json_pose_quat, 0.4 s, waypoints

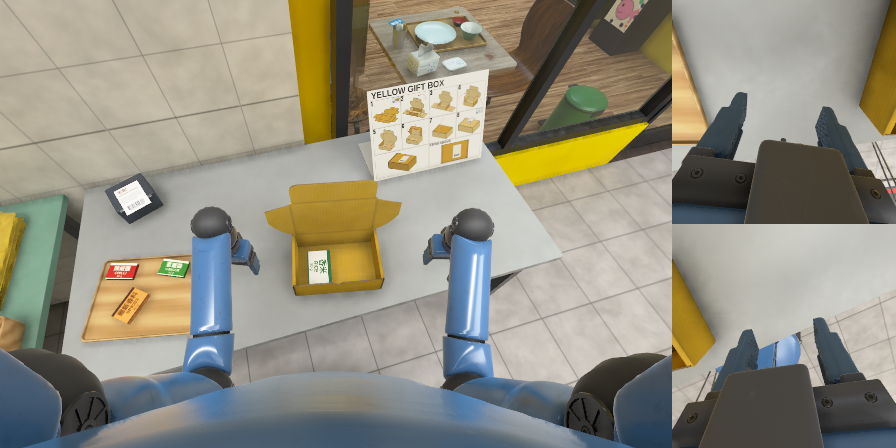R 457 -271 907, 14 0 -99, 0 -100 0, 60. L 435 256 892, 0 -1 -100, -10 -99 1, 74. Base. Camera 98 0 1683, 51 0 -86, 1 -100 0
{"right": {"position": [0.457, -0.271, 0.907], "rotation": [0.001, -0.998, -0.001, -0.069], "gripper": 0.060}, "left": {"position": [0.435, 0.256, 0.892], "rotation": [0.007, 0.999, -0.051, 0.003], "gripper": 0.074}, "base": [0.000, 0.000, 0.000]}

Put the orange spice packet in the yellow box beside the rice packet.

{"left": {"position": [0.404, 0.397, 0.881], "rotation": [0.001, 0.993, -0.118, -0.001]}}
